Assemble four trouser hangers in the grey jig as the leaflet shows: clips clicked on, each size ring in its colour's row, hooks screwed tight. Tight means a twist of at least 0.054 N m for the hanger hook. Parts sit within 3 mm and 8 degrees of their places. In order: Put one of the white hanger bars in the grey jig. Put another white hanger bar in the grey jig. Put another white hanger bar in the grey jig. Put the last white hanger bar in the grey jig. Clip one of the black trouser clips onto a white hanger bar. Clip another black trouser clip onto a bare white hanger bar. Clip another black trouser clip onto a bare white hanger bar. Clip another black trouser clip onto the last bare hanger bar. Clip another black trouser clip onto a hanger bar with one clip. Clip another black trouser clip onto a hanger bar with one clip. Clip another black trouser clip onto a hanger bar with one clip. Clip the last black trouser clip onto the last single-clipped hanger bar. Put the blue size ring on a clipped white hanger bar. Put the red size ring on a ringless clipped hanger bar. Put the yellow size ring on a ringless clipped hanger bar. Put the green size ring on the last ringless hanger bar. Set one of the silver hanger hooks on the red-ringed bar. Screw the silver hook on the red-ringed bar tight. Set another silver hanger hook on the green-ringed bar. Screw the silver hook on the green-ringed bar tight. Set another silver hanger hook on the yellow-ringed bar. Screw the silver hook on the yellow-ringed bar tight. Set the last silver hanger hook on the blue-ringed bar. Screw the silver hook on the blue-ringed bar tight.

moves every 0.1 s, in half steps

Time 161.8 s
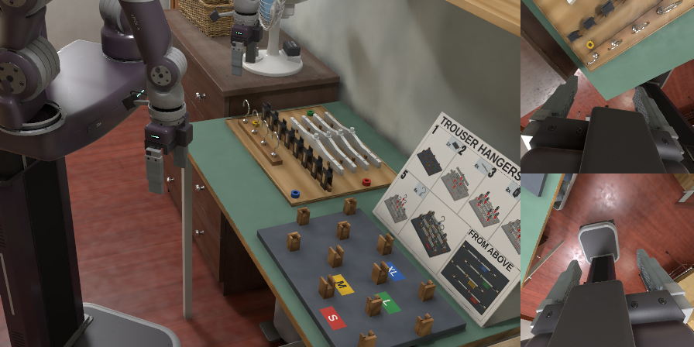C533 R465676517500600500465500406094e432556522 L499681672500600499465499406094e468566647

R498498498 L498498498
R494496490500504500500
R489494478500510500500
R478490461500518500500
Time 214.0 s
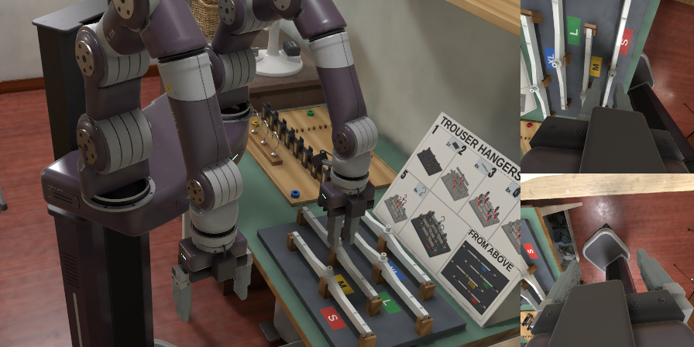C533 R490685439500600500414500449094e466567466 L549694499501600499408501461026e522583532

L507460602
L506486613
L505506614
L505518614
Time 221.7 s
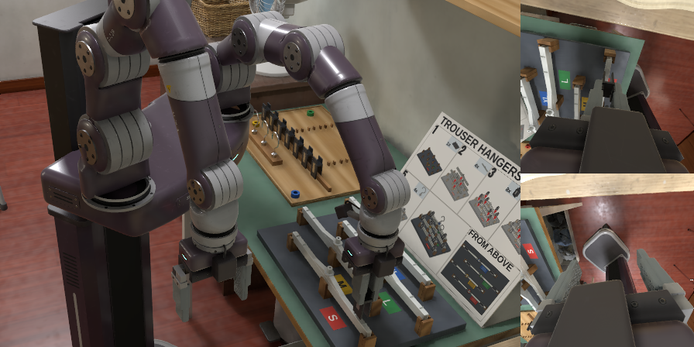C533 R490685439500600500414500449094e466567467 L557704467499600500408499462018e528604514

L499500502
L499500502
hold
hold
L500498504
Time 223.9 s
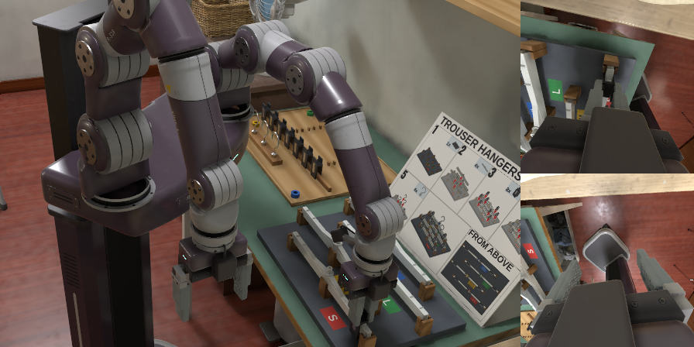C533 R490685439500600500414500449094e466567466 L557718468500600500408500461018e530614511

L499510502
hold
hold
L499504502
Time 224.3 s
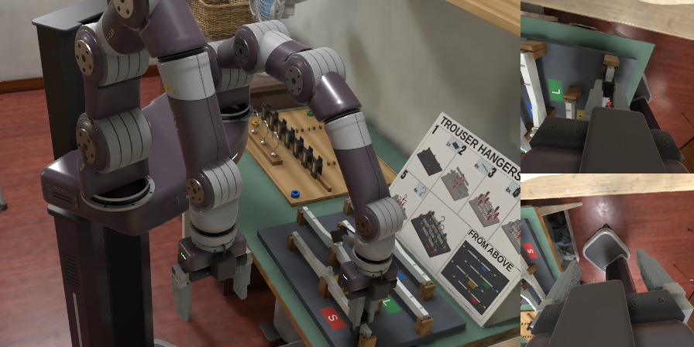C533 R490685439500600500414500449094e466567466 L557718468500600500408500461018e530614511

L499498502
L499494502
L499490502
L499488502
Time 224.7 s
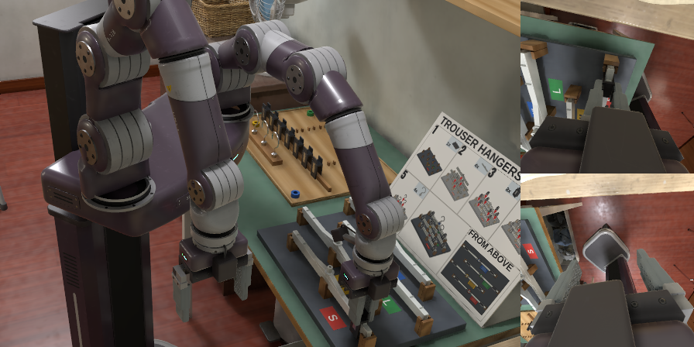C533 R490685439500600500414500449094e466567466 L557717468500600501408500461018e530613511

L499492502498500499500
hold
hold
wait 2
L499504502
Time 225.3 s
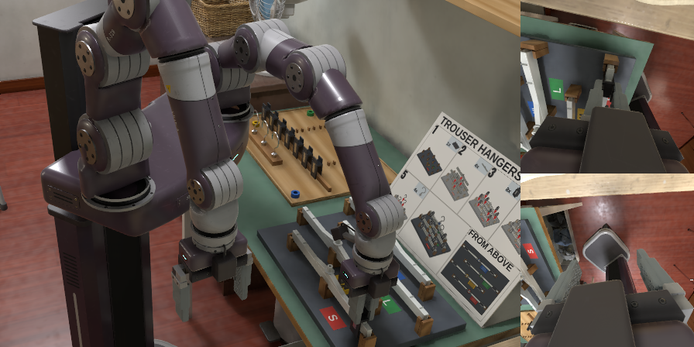C533 R490685439500600500414500449094e466567466 L557717468500600500408500461018e530612511

L499510502500500500518
hold
hold
hold
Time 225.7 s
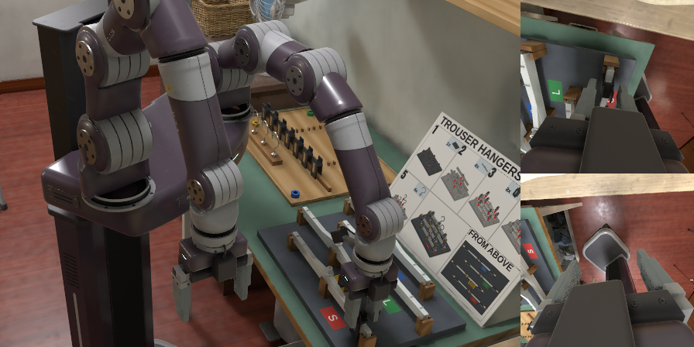C533 R490685439500600500414500449094e466567466 L557718468500600500408500461036e530614511

L498496504
L498480504
L499458506
L499436517
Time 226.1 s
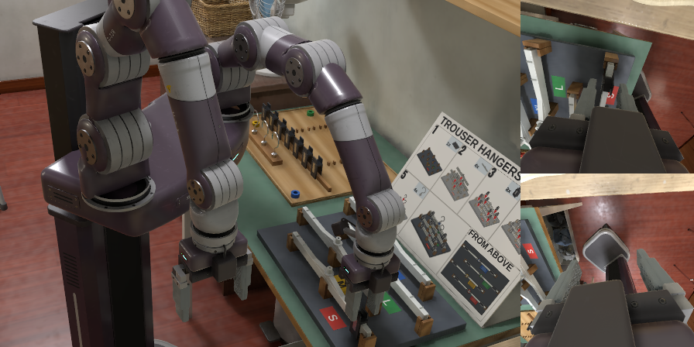C533 R490685439500600500414500449094e466567466 L557712468500600500408500461036e529610512

L497424536
L494434567
L494454596
L494476609
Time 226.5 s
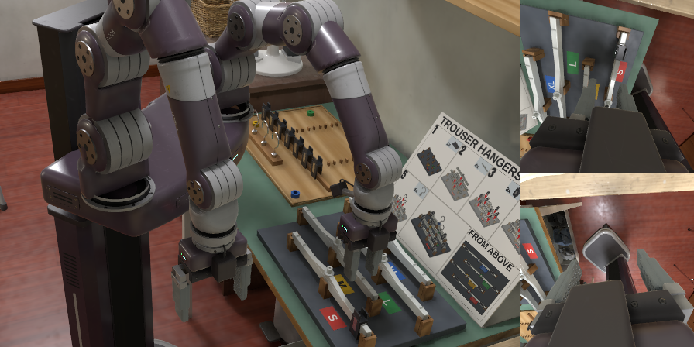C533 R490685439500600500414500449094e466567466 L557700483500600499408500461036e527595522

L493492613
L492502615
L492506615
L492508615
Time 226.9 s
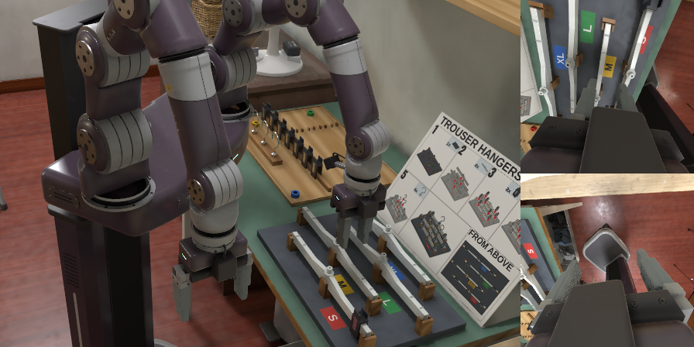C533 R490685439500600500414500449094e466567466 L556701507500600499408500461036e528586534

L491510617
L492510615
L492510615
Re499500502 L492508615e517486554
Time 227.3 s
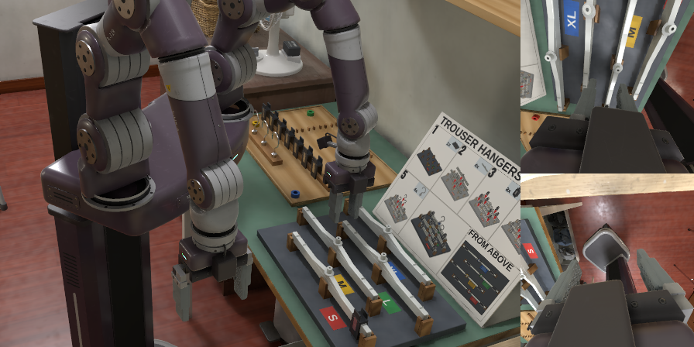C533 R490685439500600500414500449094e466567466 L555703531500600499408500461036e530582546

L492508615
L492510615
L491510617
L492508615
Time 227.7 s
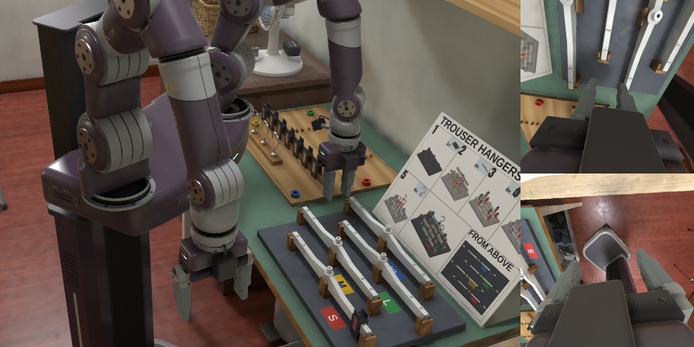C533 R490685439500600500414500449094e466567466 L554705555500600499408500461036e533581559

L490510614
L492510615
L491508617
L491508617
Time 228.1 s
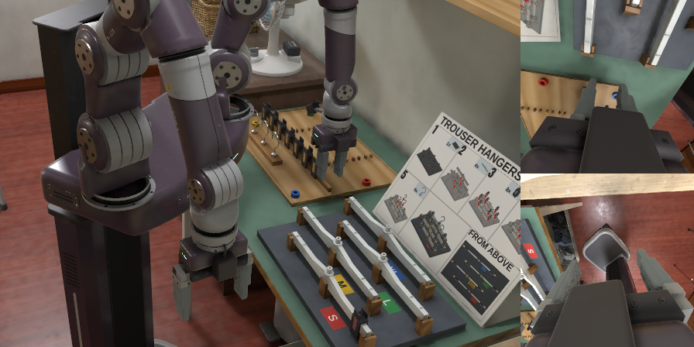C533 R490685439500600500414500449094e466567466 L553707578500600499408500461036e535581575

L489508616
L489508616
L490510614
L492514610
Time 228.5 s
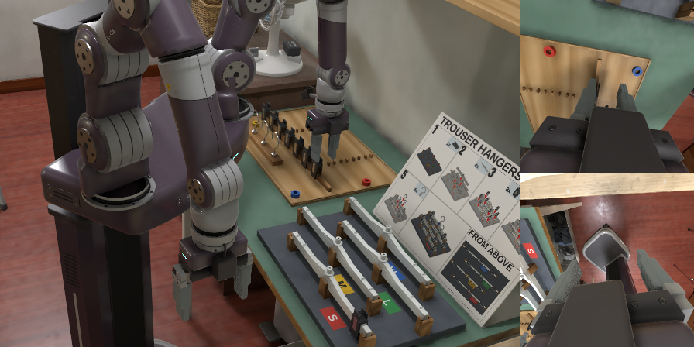C533 R490685439500600500414500449094e466567466 L552709602501600499408500461036e534584593

L491518601
L494520572
L494522541
L497514516
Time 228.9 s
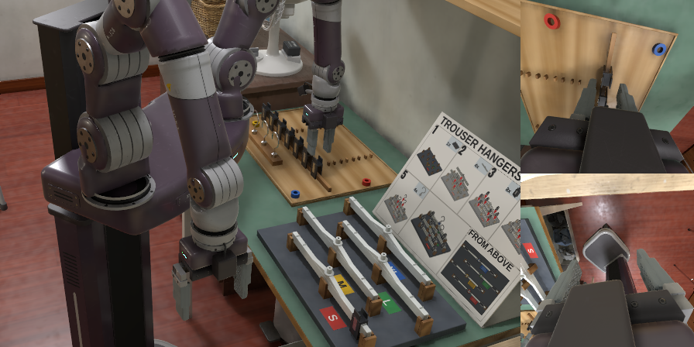C533 R490685439500600500414500449094e466567466 L551713615500600499408500461036e534589604

L498504505
hold
hold
hold
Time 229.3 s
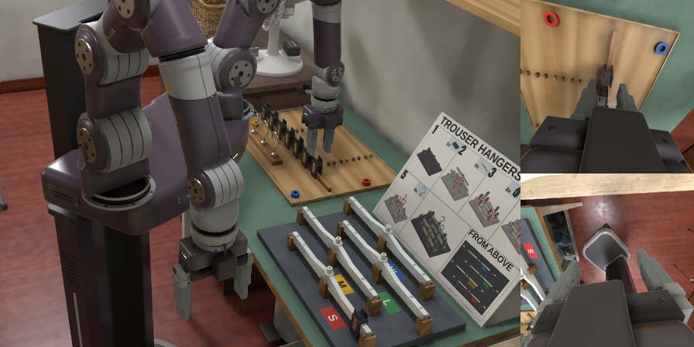C533 R490685439500600500414500449094e466567467 L551714615500600500408500461036e534589604

hold
L499498497500498500500
hold
L499498497500500500500
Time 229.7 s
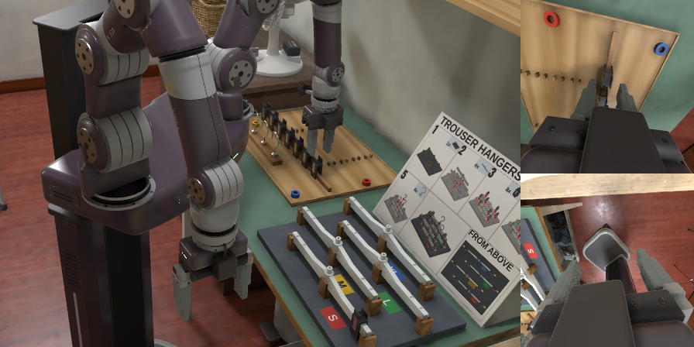C533 R490685439500600500414500449094e466567467 L551714615500600500408500460036e534589604

hold
hold
hold
L497512501
L497526501
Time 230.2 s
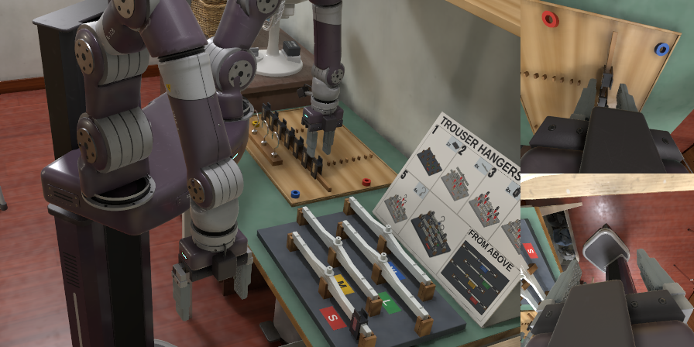C533 R490685439500600500414500449094e466567467 L551716615500600500408500460036e535590604

L500532500
L498530499
L498522499
L498516499
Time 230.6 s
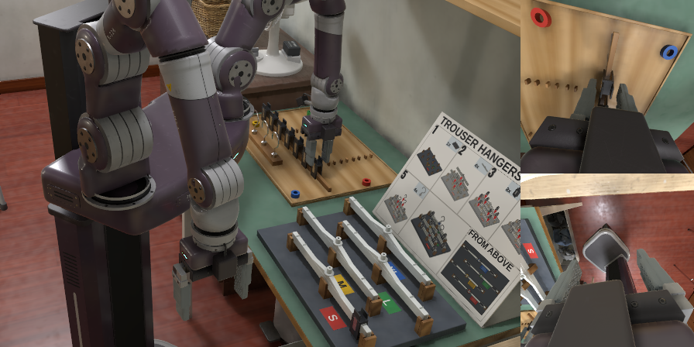C533 R490685439500600500414500449094e466567467 L551722615500600500408500460036e537596606

L500510500
hold
hold
L498498499500500500464
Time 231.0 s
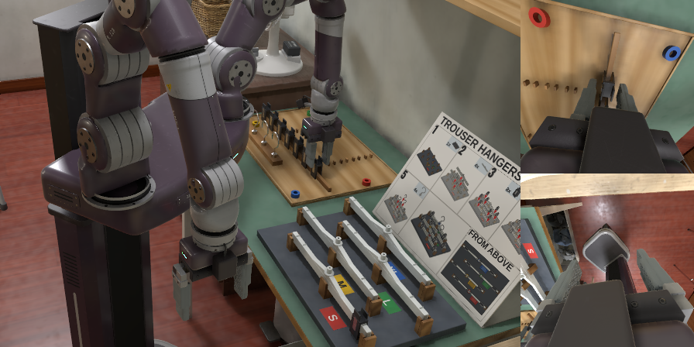C533 R490685439500600500414500449094e466567467 L551723615500600500408500460036e538597607

hold
hold
hold
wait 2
L498478499
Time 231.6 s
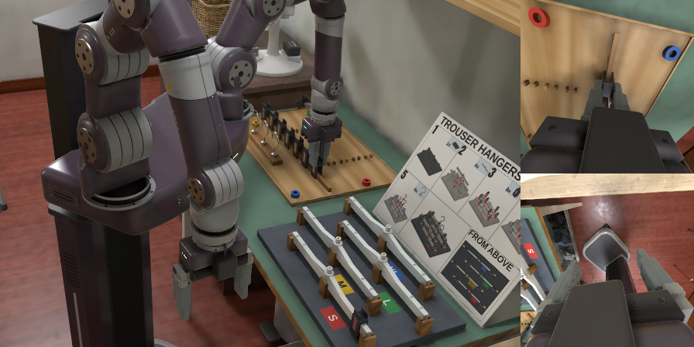C533 R490685439500600500414500449094e466567467 L551722615500600500408500460018e538597607

L499456493
L505438469
L513430442
L523440416
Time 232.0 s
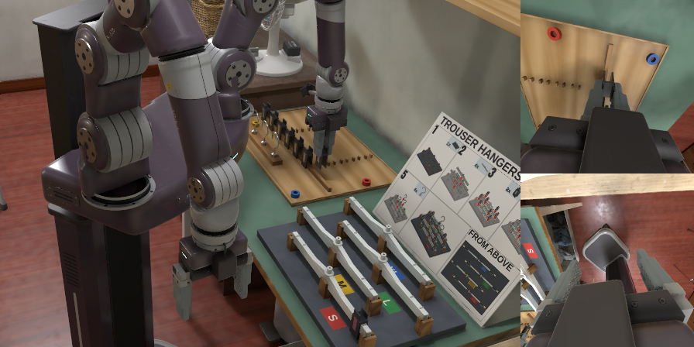C533 R490685439500600500414500449094e466567467 L553709607500600501408501460018e534587599

L526458398
L530474391
L531482389
L529488388
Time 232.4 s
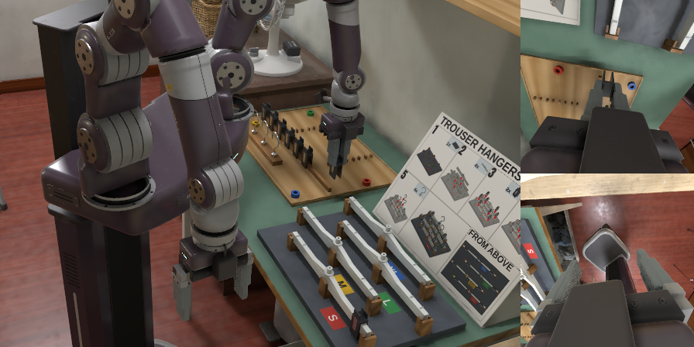C533 R490685439500600500414500449094e466567467 L559704584500600501408500460018e535581582

L529488388
L529488388
L530488386
L530488386
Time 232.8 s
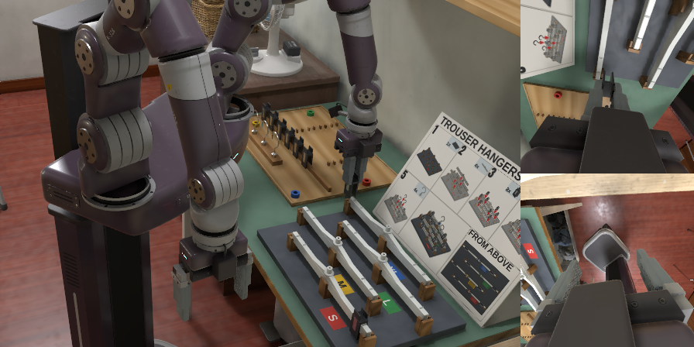C533 R490685439500600500414500449094e466567467 L565702560500600501408500460018e537581567

L531486389
L529488388
L529488388
L529488388
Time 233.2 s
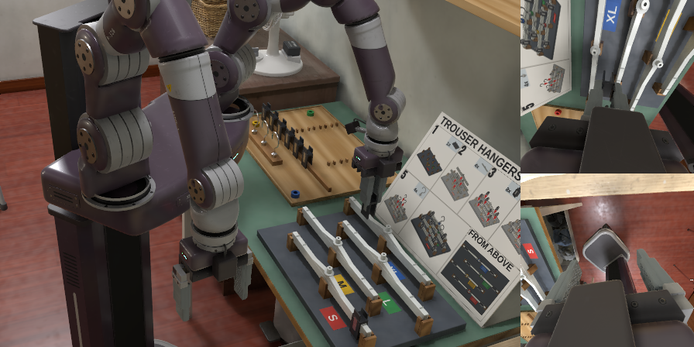C533 R490685439500600500414500449094e466567467 L572699537500600501408500461018e537583554

L530488391
L530488391
L531486389
L529488388
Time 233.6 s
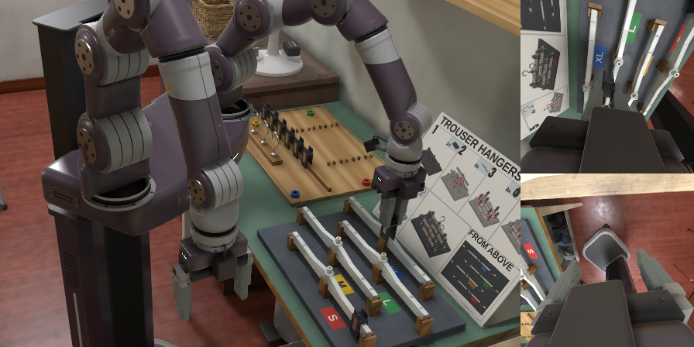C533 R490685439500600500414500449094e466567467 L577697517499600501408500461018e539587542

L529490388
L531494389
L530500391
L526518398
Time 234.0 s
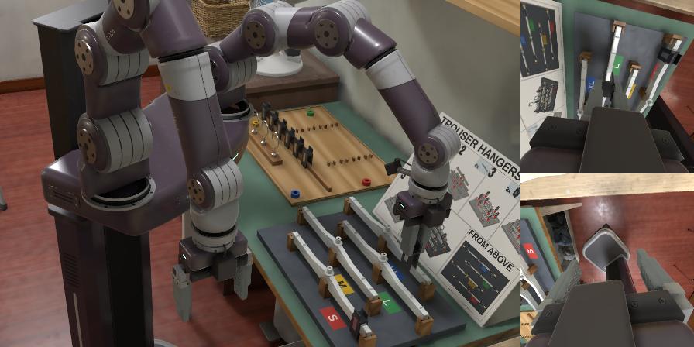C533 R490685439500600500414500449094e466567467 L583696493499600501408499461018e541598529

L524536412
L515542443
L505536474
L501522494
